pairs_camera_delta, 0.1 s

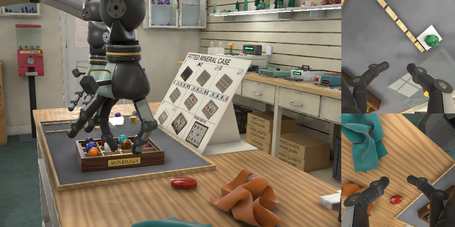R -81 55 688, -1 98 21, -88 -11 47, 31, tips 0 -25 145, 23 103 129, 0 24 146, -23 103 129. L -240 -12 1262, -5 99 13, 43 -9 90, 31, tips 0 25 144, 23 -103 129, 0 -24 147, -23 -103 129. Base. Camera 345, 1 -98 -21

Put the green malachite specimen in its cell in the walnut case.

R: position x=+0 y=+0 z=+0 grip=+1 thumb thumb_x=+0 thumb_y=-1 thumb_z=+0 index index_x=+0 index_y=+0 index_z=+0 middle middle_x=+0 middle_y=+1 middle_z=+1 ring ring_x=+0 ring_y=+0 ring_z=+0 | L: position x=-8 y=-7 z=+48 rotation rx=+0.2 ry=-2.3 rz=-0.2 grip=+1 thumb thumb_x=+0 thumb_y=+1 thumb_z=+0 index index_x=+0 index_y=+0 index_z=+0 middle middle_x=+0 middle_y=-1 middle_z=+0 ring ring_x=+0 ring_y=+0 ring_z=+0 | base forward=+0 left=+0 turn_left=+0.0
